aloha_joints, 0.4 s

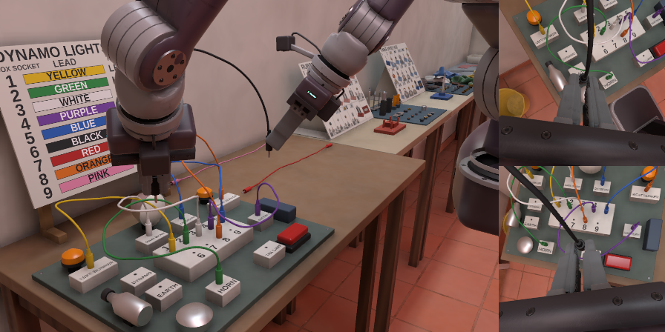R joints -52 21 24 98 111 -18 94, 421 162 253, 54 21 -82, 35 -93 0, 11. L joints 46 35 5 100 49 49 59, 450 411 247, 44 -36 -82, -63 -78 1, 11. Torso joints 806. Base. Camera 20 777 468, 56 -75 -34, -80 -60 0
[0.804, 0.611, 0.087, 1.752, 0.861, 0.848, 1.024, 0.11, -0.901, 0.361, 0.412, 1.703, 1.931, -0.319, 1.648, 0.11, 0.806, 0.000, 0.000, 0.000]

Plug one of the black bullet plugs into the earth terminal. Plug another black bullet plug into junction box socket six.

[0.756, 0.649, 0.109, 1.735, 0.913, 0.799, 1.004, 0.01, -0.907, 0.671, 0.224, 1.480, 2.146, -0.365, 1.423, 0.00, 0.806, 0.000, 0.000, 0.000]
